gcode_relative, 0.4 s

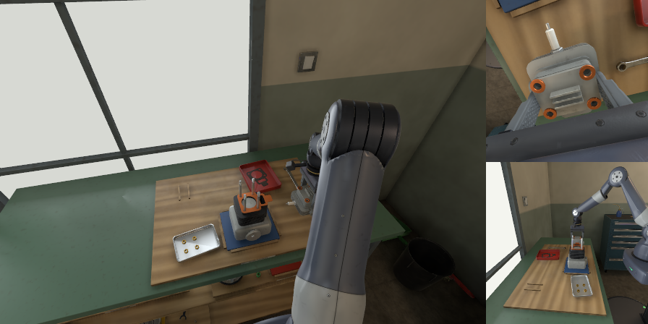R 499 -230 125, -1 1 -100, 100 0 -1, 78. Base. Camera 24 132 758, 73 -18 -66, -24 -97 0

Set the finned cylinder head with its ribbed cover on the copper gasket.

G91 G1 X0.0 Y49.4 Z88.4 A0.0 B0.0 C0.0 S67.9
